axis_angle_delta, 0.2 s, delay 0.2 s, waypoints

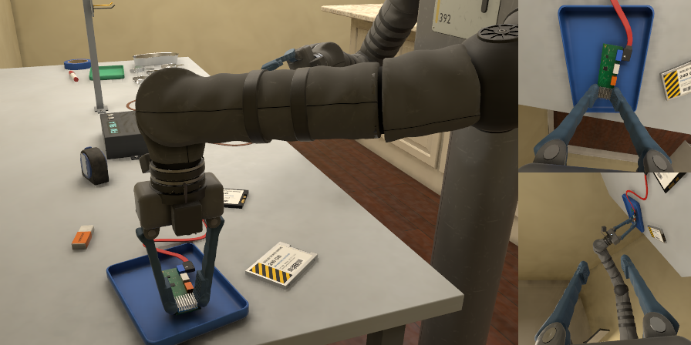R 421 -73 211, 64 77 -1, -35 28 -89, 66. L 655 264 29, 1 0 -100, -99 -11 -1, 24. Camera 705 817 439, -24 -89 -40, -96 26 0

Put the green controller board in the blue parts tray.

right position: 0.0 0.1 0.0; rotation: -0.04 0.98 0.20 0.3
left position: 0.0 0.0 -0.9; rotation: 0.31 -0.95 0.07 0.1; gripper: 0.0
